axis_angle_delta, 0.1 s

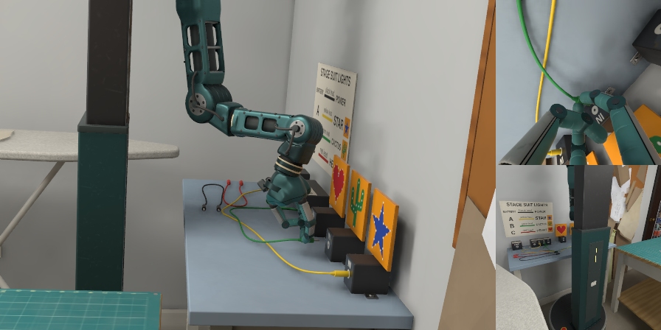R 327 -220 40, 36 -2 -93, 93 -6 36, 18, tips 0 29 104, 10 6 150, -10 6 150. Base. Camera -56 -1554 491, 18 96 -21, 98 -17 7

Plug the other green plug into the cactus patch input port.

position: 0.3 -1.1 -0.1; gripper: 0.3; thumb: 0.0 0.0 0.0; index: -1.6 -0.9 -1.1; middle: 1.6 -0.9 -1.1
base: 0.0 0.0 0.0
